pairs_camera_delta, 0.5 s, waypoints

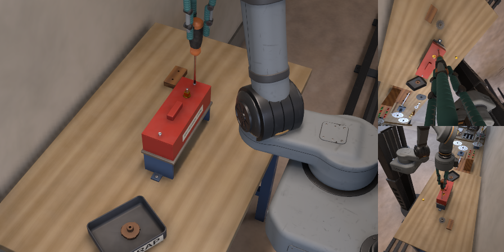R 18 -228 1213, -1 67 74, 65 -56 51, 31. Base. Camera 1059, 0 -67 -74

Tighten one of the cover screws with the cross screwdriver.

position x=-1 y=+2 z=+1 rotation rx=-0.3 ry=+46.0 rz=+50.5 grip=-11 | base forward=+0 left=+0 turn_left=+0.0
